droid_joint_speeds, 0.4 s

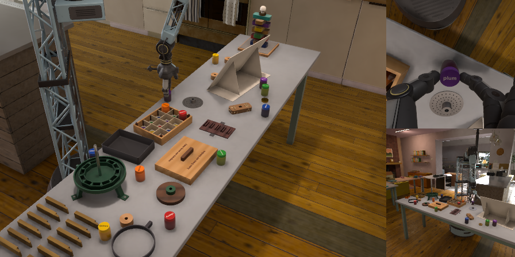R joints 13 78 9 121 18 -20 -99, 462 0 65, 2 5 -100, 33 94 6, 38, tips 0 -33 176, 30 123 158, 0 28 178, -30 123 158. Torso joints 861. Base. Camera 184 -1881 1194, 18 79 -59, 98 -21 1

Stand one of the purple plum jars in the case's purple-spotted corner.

[0.00, -0.19, 0.00, 0.15, 0.01, 0.04, 0.02, 0.86, 0.000, 0.000, 0.000, 0.000, -0.024, 0.019, 0.000, -0.003, -0.001, 0.000, -0.023, 0.018, 0.003, 0.000, 0.000, 0.000]
